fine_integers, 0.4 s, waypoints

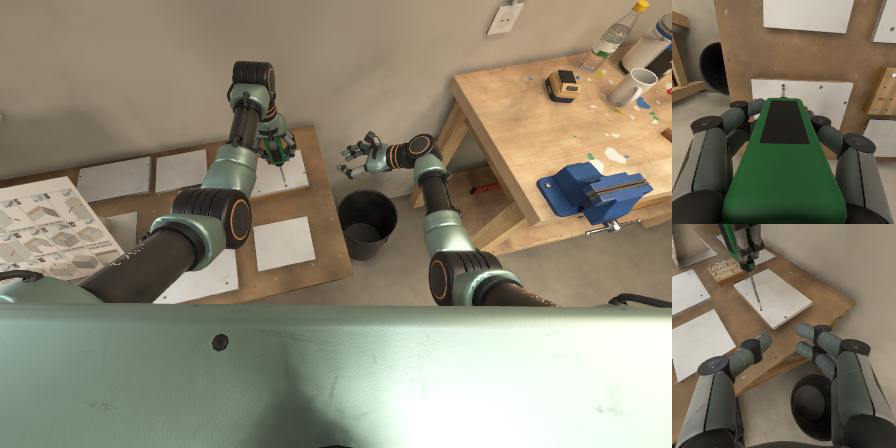R 620 -22 176, 32 78 -55, 93 -38 0, 26, tips 0 -22 146, 12 21 146, -12 21 147. L 624 172 198, -2 0 -100, -24 97 0, 35, tips 0 26 145, 12 -27 146, -12 -26 146. Base. Camera 117 1 830, 42 0 -91, 1 -100 0
61963,-2245,17626,-19711,-13258,-10720,2605,0,-2238,14562,1151,2069,14629,-1151,2084,14657,62408,17221,19752,3727,-31004,-28,3489,0,2570,14466,1152,-2655,14612,-1151,-2602,14614,0,0,0

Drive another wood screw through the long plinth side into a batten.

61946,-2239,17642,-19704,-13261,-10736,2616,0,-2164,14505,1152,2063,14621,-1152,2075,14649,62408,17193,19000,3728,-31016,-23,2019,0,-1641,12057,1151,736,13286,-1151,941,13078,5,-10,-1
